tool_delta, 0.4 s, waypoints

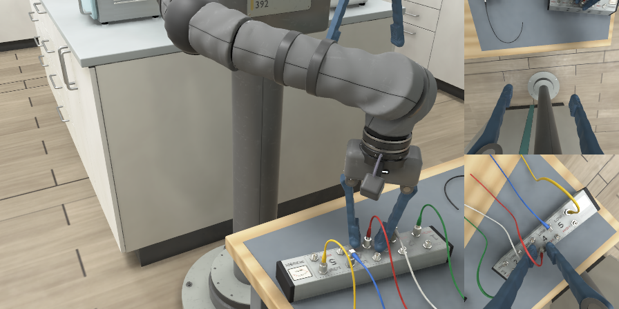R 208 493 560, 0 100 0, -97 0 25, 20. L 251 284 883, 0 100 0, -98 0 -21, 124. Camera 546, 0 52 86, 100 1 0

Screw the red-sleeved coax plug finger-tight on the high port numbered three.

R499500500500500381500 L500500500
